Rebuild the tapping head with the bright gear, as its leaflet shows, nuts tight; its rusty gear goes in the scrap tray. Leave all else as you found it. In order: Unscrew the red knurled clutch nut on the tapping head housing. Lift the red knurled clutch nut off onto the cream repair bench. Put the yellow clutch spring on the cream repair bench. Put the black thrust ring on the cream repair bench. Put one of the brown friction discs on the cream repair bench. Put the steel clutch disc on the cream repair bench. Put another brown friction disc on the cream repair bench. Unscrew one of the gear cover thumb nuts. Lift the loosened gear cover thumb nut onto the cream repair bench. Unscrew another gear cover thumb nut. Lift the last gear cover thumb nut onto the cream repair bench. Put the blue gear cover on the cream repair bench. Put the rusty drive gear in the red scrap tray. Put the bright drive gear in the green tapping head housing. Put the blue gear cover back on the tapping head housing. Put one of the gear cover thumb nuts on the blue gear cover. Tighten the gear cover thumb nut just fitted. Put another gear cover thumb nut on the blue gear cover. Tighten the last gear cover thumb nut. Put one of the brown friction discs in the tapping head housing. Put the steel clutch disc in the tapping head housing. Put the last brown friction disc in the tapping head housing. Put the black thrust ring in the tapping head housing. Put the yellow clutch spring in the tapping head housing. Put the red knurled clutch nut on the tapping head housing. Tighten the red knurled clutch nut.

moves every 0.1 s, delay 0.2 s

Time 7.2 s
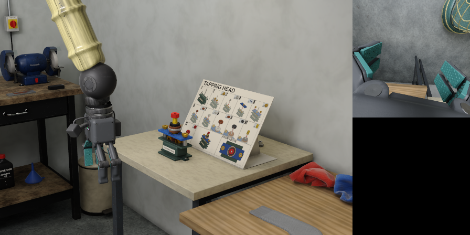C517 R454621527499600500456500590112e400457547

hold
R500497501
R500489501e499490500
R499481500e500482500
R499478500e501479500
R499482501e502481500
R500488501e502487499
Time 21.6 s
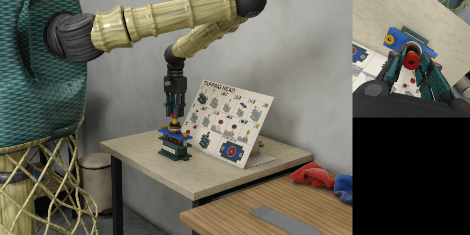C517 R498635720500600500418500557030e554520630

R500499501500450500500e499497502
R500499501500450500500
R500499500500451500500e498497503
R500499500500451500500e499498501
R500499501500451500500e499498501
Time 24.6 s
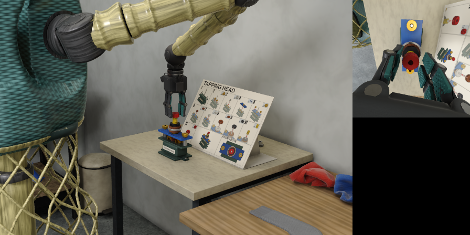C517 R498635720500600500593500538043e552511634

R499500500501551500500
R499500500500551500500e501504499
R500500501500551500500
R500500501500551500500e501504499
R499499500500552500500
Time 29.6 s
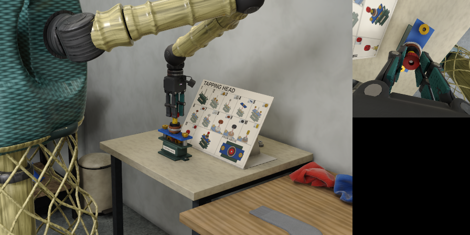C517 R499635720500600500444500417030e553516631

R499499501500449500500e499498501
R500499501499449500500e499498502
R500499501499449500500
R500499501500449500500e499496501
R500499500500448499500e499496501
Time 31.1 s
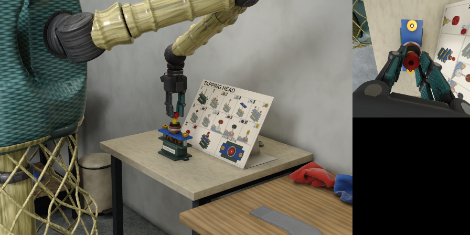C517 R498635720500600500592500539030e552512634

R500499500500500500513
hold
hold
hold
R499500501500508500500
R499500501500528500500e500502500
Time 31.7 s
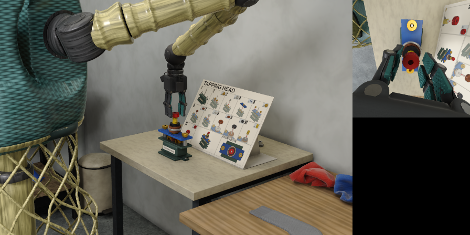C517 R499634720500600500592500539043e552512633

R500500500500545500500e501505498
R500500499500551500500
R499500500500551500500e501502500
R499500501500551500500e501505499
R499500501500551500500e501504499
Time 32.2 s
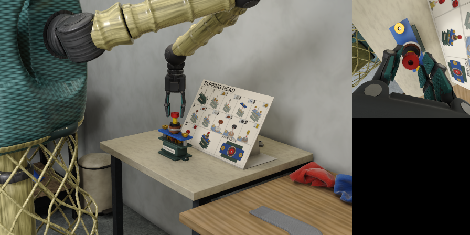C517 R499634720500600500598500482043e552512633

R500500500500551500500e501503499
R500500500500551500500e501503499
R499500500500551500500e501503498
R499499500500551500500e500503499
R500499500500551500500e500503499
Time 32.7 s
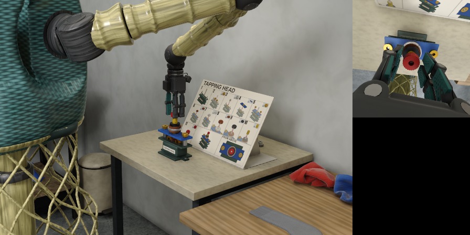C517 R499635720500600500540500408043e553514632

R500500500500551500500e501503499
R500500500500551500500e501504499
R499500500500551500500e501504499
R499500500500551500500e501504498
R499500500500551500500
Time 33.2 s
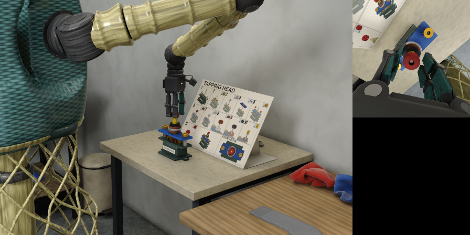C517 R499634720500600500446500416043e553516631

R500500500500551500500e500503500
R500499500500552500500e501505497
R500500500500551500500e501505498
R499500500500551500500e501504499
R499499501500551500500
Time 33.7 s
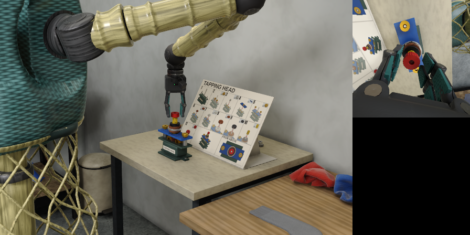C517 R499634720500600500400500499043e554518630

R499500501500551500500e501504498
R499500500500551500500
R500500500500551500500e502505496
R500499500500551500500
R500500500500551500500e501504498
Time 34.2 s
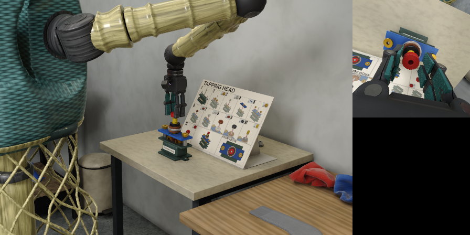C517 R498635720500600500443500582043e554519630

R499500500500548500500
R499500500500530500500e501503498
hold
hold
R500500500500500500460
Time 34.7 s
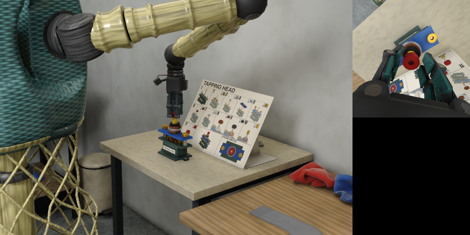C517 R498634720500600500523500597043e555521629

R500500500500500500460
R499500501500500500460
R499500501500500500469
R499500501500496500500
R499500501500478500500
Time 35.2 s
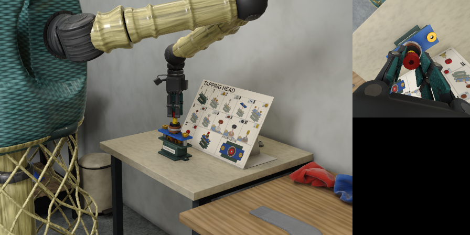C517 R499635720500600500525500597031e555521629

R499499501500459500500e500498500
R499499501500450500500
R499499500500448500500e499497502
R499499500500448500500
R499499500500449500500e499497501
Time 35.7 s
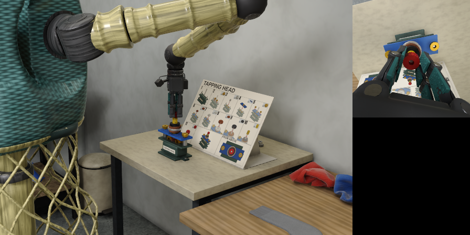C517 R499635720500600500473500596030e554520629

R499499500500449500500
R500499500500449500500e499497501
R500499501500449500500
R500499500500449500500e499497501
R500499500500449500500e499498501
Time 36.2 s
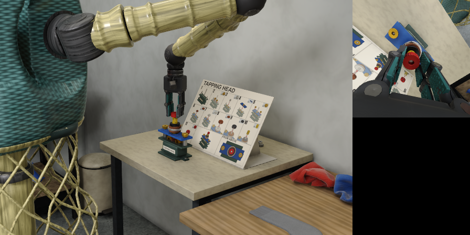C517 R498634720500600500405500531030e554518630

R500499500500448500500e499498501
R500499500500448500500
R500499500500449500500e499497501
R500499500500449500500
R500499500500449500500e499497501
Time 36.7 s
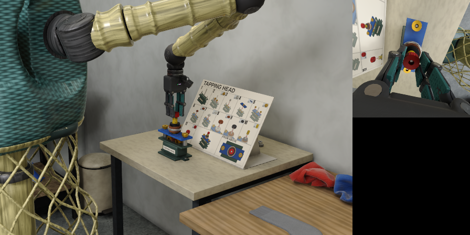C517 R498634720500600500422500438030e553516631

R500499501500449499500e499498502
R500499501500449500500
R500499501500448500500e499497502
R500499501500448499500
R500499501500449499500e499497502
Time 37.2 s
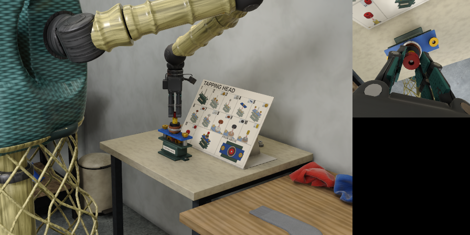C517 R498634720500600500508500400030e553514632

R500499501500449500500
R500499501500449500500e499498501
R500499501500449499500e500499501
R500499501500449500500
R500499501500448500500e499496501
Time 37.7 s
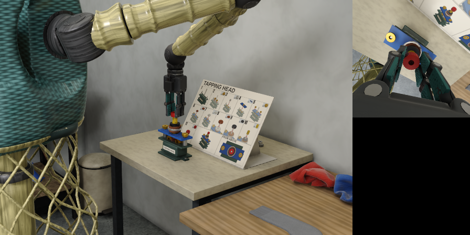C517 R498634720500600500587500451030e552513633

R500499501500449499500
R500499501500464499500e499499502
R500499501500485500500
hold
hold
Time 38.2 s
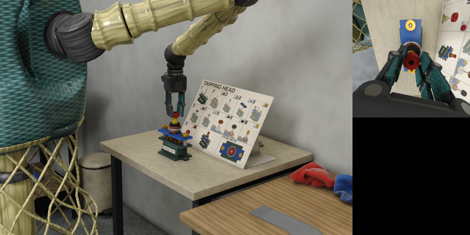C517 R498634720500600500593500537030e552512633

R500499501500501500512
hold
hold
hold
hold
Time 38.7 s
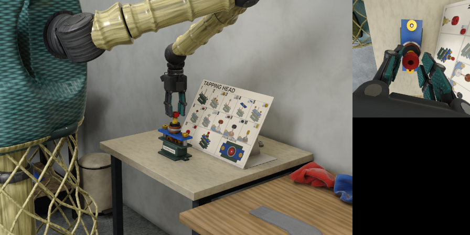C517 R499634720500600500592500539043e552512633

R499500500500515500500
R499500500500537500500e500501500
R499500500500548499500e501503500
R500500500500551499500
R500500500500551500500e501503498
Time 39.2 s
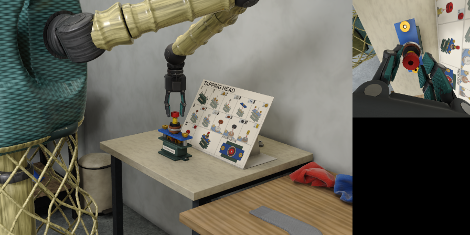C517 R498634720500600500600500503042e552512633

R499500500501551500500
R499500500501551500500e501504498
R500499500500551500500e502505497
R500500500500551500500
R500500500500551500500e501503498
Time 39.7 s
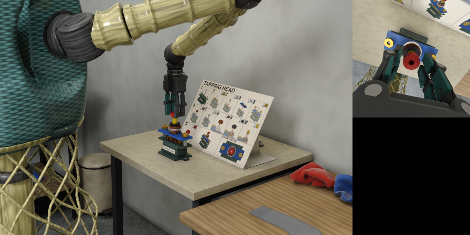C517 R498634720500600500559500419042e552513633

R499500501500551500500
R500500500500551500500e501504499
R500499500500551500500
R499500500500551500500e501504499
R499500501500551500500
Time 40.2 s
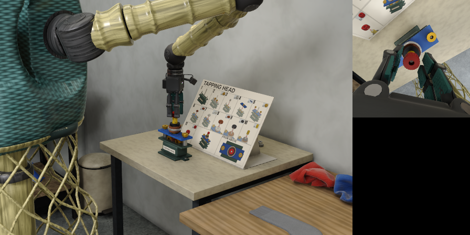C517 R499634720500600500465500406042e553515632

R500500500500551500500e501504497
R500500500500551500500e501505497
R499500500500551500500e501505499
R499499500500551500500
R499500500500551500500e501503498
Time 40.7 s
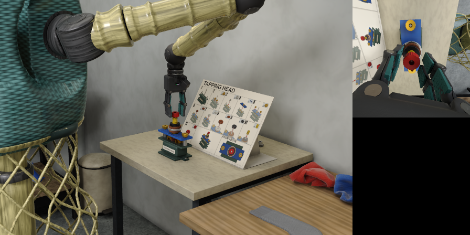C517 R499634720500600500403500477042e553517631

R499500500500551500500e501506498
R500500500500551500500e501505498
R500499501500551500500e501503498
R500500501500552500500e501504498
R499500500500551500500
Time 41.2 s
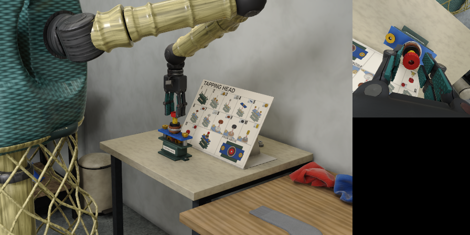C517 R499634720500600500427500568042e554519630

R499500499500551500500e501504498
R499500500500551500500
R500500500500541500500e501504498
R500499501500521499500
hold
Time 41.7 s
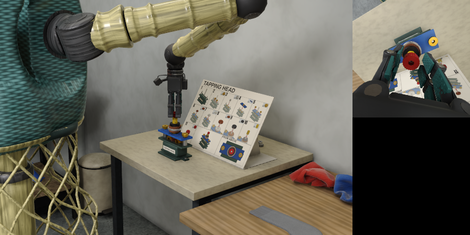C517 R498634720499600500506500600042e554520629

hold
R500500500500500500460
R500500500500500500460
R500500500500499500460
R500500501500499500490
